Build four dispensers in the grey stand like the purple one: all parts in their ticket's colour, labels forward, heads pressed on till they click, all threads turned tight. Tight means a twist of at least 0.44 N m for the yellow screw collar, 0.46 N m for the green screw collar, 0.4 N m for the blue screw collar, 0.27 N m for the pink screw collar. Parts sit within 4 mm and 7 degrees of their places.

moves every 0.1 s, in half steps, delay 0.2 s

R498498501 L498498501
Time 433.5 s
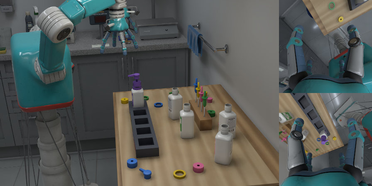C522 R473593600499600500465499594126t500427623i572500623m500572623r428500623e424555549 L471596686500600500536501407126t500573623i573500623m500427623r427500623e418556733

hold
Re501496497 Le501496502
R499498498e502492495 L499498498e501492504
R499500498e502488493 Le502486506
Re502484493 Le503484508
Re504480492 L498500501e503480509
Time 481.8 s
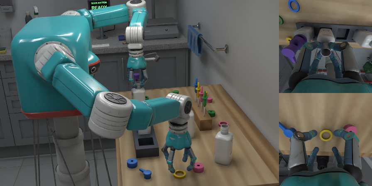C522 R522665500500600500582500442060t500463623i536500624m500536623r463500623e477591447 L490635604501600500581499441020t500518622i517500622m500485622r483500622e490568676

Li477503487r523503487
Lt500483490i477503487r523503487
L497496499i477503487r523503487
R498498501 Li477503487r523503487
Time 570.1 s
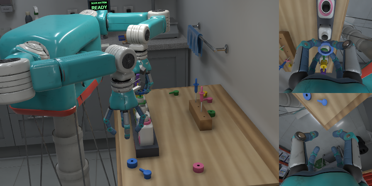C522 R483620478500600500517500402053t500467623i533500623m500533623r467500623e424562434 L494623563500600500441500420035t500525622i524500622m500476622r475500622e515572633

L502532493
L503538490
L504540492
L501538496
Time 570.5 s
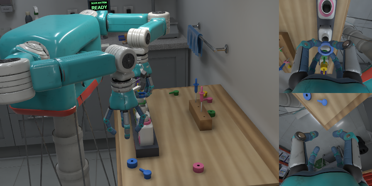C522 R483620478500600500517500402053t500467623i533500623m500533623r467500623e425562434 L494629562500600500441500420035t500525622i524500622m500476622r475500622e514576632

L499528498
L499518498
hold
L498500501
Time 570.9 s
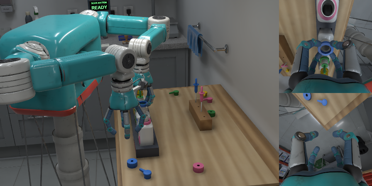C522 R483620478500600500517500402053t500467623i533500623m500533623r467500623e425562434 L495637561500600500441500420035t500525622i524500622m500476622r475500622e514580631

hold
hold
L498504501
L498512501
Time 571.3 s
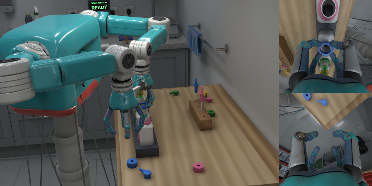C522 R483620478500600500517500402053t500467623i533500623m500533623r467500623e425562434 L495637561500600500441500420035t500525622i524500622m500476622r475500622e514580631

L498520501
L498522501t500489496i483500492m500516493r519500492
L498518501t500496499i494500498m500506498r507500498
L498512501t500501500i501500500m500499500r499500500
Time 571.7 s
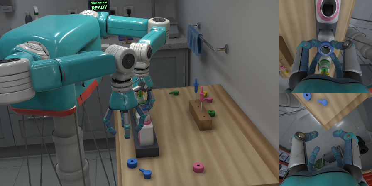C522 R483620478500600500517500402053t500467623i533500623m500533623r467500623e425562434 L495641561500600500441500420035t500525622i524500622m500476622r475500622e514582631

Lt500502500i502500500m500498500r498500500
L500500500t500503500i503500500m500497500r497500500
Lt500504500i504500500m500496500r496500500
Lt500506500i507500500m500494500r494500500
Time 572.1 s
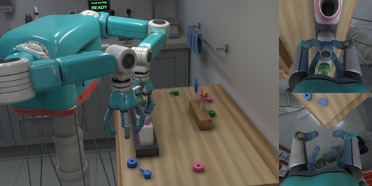C522 R483620478500600500517500402053t500467623i533500623m500533623r467500623e425562434 L495643561500600500440500420041t500527622i526500622m500473622r472500623e514583631

hold
Li504500501m500496501
L498494501t500501501i502500501
L498482501
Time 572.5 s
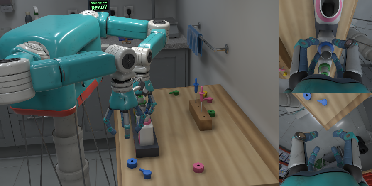C522 R483620478500600500517500402053t500467623i533500623m500533623r467500623e424562434 L495644561500600500441500420051t500533622i532500622m500468622r467500623e514583631

L498466501t500497500i496500500m500504500r504500500
L503444503t500489500i488500500m500512500r512500500
L514428510t500488500i488500500m500512500
L540430524t500494500i494500500m500506500r506500500
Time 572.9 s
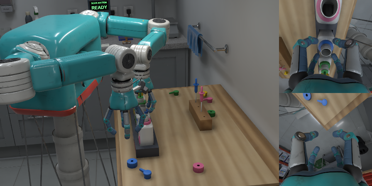C522 R483620478500600500517500402053t500467623i533500623m500533623r467500623e425562434 L495639561500600500441500420050t500532623i532500623m500468623r468500623e514580632

L567444539t500495498i491500497m500509497r508500497
R498498501 L586462550t500497500i497500500m500504500r503500500
L592478554t500495499i493500498m500507498r507500498
L594490555t500490496i487500494m500513494r513500494
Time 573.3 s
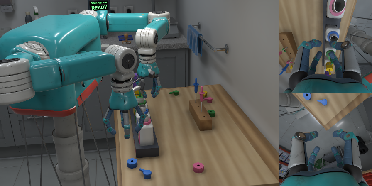C522 R483620478500600500517500402053t500467623i533500623m500533623r467500623e424562434 L506626567500600500441500420029t500522622i521500622m500479622r479500622e516573641

L596498554t500500501i501500501m500499501r500500501
L596504554i504500502
L596506554
L594510555501500497500
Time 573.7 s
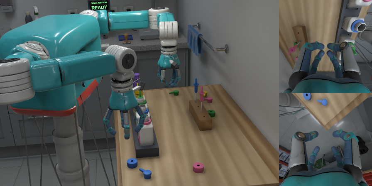C522 R482620478500600500517500402053t500467623i533500623m500533623r467500623e424562434 L529625580499600500441499420020t500518622i516500622m500484622r484500622e515572652

L591512552t500501500
L580512545
L564510536
L543506525
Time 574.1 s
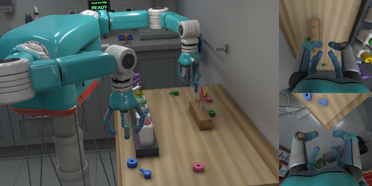C522 R482620478500600500517500402053t500467623i533500623m500533623r467500623e424562434 L549628592500600500441500420026t500520623i519500623m500480623r481500623e515574656

L525502516
L511500507
hold
hold
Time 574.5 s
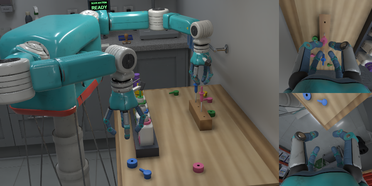C522 R482620478500600500517500402053t500467623i533500623m500533623r467500623e424562434 L556629596500600500441500420026t500520623i519500623m500480623r481500623e515574655

hold
L498504501
L498512501
L499520498
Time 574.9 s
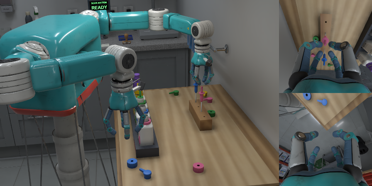C522 R482620478500600500517500402053t500467623i533500623m500533623r467500623e424562434 L556629595500600500441500420026t500520623i519500623m500480623r481500623e515575655

L499524498
L500526500
L498524501t500495500i496500500m500505500r504500500
L498516501r505500500
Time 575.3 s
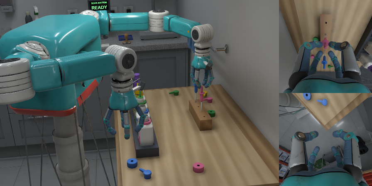C522 R482620478500600500517500402053t500467623i533500623m500533623r467500623e424562434 L556635595500600500440501420026t500520623i519500623m500480623r481500623e515577655

L498510501t500495500i495500500m500506500r505500500
Lt500495500i495500500m500506500r505500500
Lt500495500i495500500m500506500r505500500
Lt500495500i495500500m500506500r505500500
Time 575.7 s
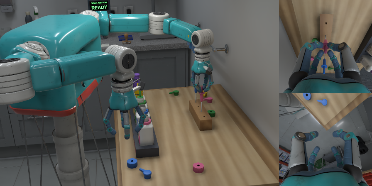C522 R482620478500600500517500402053t500467623i533500623m500533623r467500623e424562434 L556638595500600500441500420016t500515623i516500623m500485624r485500623e515579655

Lt500495500i495500500m500506500r505500500
Lt500495500i495500500m500506500r506500500
Lt500499500i495500500m500502499r506500500
Lt500498499i498500499m500504498r502500499
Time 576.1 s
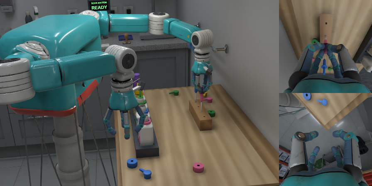C522 R482620478500600500517500402053t500467623i533500623m500533623r467500623e424562434 L556638595500600500441500420006t500510624i510500623m500491624r490500624e515579655

Lt500492495i490500494m500513492r511500493
L498496501t500485491i481500487m500522486r519500487
L498484501t500481488i476500483m500527481r524500482
L498464501t500482489m500526482
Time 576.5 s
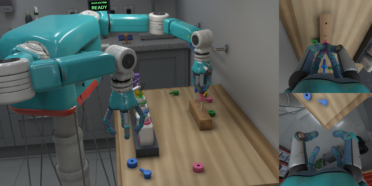C522 R483620478500600500517500402053t500467623i533500623m500533623r467500623e424562434 L556638595500600500441500420003t500508623i508500623m500492624r492500623e515579655

L498436501t500483489r523500484
L497410499
L494400496
L486402490
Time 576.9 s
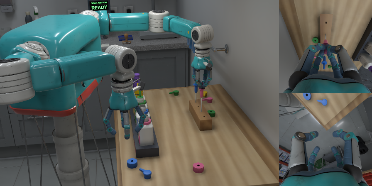C522 R483620478500600500517500402053t500467623i533500623m500533623r467500623e424562434 L556629595500600500441501420002t500508623i508500623m500492624r492500623e515573655

L466414472
L444426450
L428442437
L422456431
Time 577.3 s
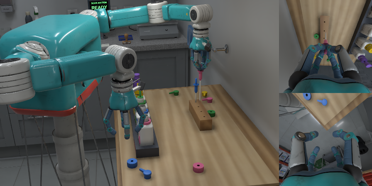C522 R483620478500600500517500402053t500467623i533500623m500533623r467500623e424562434 L551609591500600500441500420002t500508623i508500623m500492624r492500623e515563652

L418466428
L417472424
L417478424
L417482424
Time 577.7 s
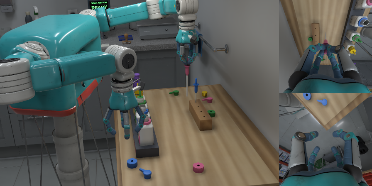C522 R482620478500600500517500402053t500467623i533500623m500533623r467500623e424562434 L535601576501600500441501420002t500508623i508500623m500492624r492500623e514559642

L415484424
L415486424499500503500
L415488424
L418492428
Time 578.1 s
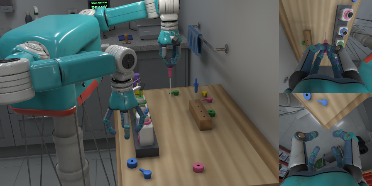C522 R482620478500600500517500402053t500467623i533500623m500533623r467500623e424562434 L517597559501600500441501420002t500508623i508500623m500492624r492500623e512556628

L427494435
L440496447
L459496464
L475496477
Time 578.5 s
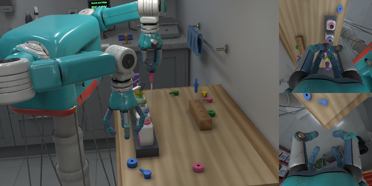C522 R482620478500600500517500402053t500467623i533500623m500533623r467500623e424562434 L501596544500600500441500420002t500508623i508500623m500492624r492500623e506554614

L488496490
L495498498
hold
hold
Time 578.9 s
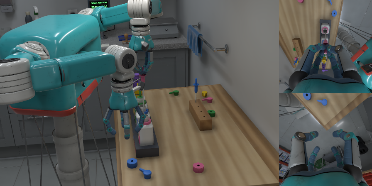C522 R482620478500600500517500402053t500467623i533500623m500533623r467500623e424562434 L496596540500600500441500420002t500508623i508500623m500492624r492500623e505553611

hold
L501510502
L501524504
L501540504
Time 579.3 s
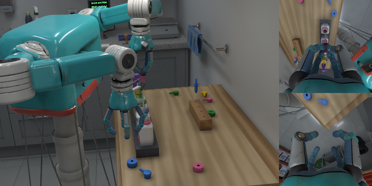C522 R482620478500600500517500402053t500467623i533500623m500533623r467500623e424562434 L496596540500600500441500420002t500508623i508500623m500492624r492500623e505554611

L501552502
L500564500
L498568501
L498568501
